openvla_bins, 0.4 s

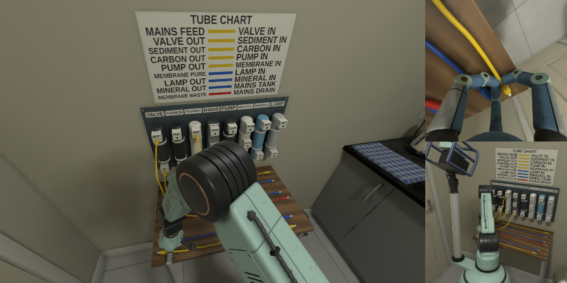R -172 449 653, -15 84 52, -78 22 -58, 3, tips 0 -1 132, 12 11 133, -10 5 130. Base. Head -8 36. Camera 1547, 0 -81 -59

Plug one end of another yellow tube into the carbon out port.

128 128 128 128 128 128 35 128 133 123 122 124 120 134 124 121 128 128 128 128 128
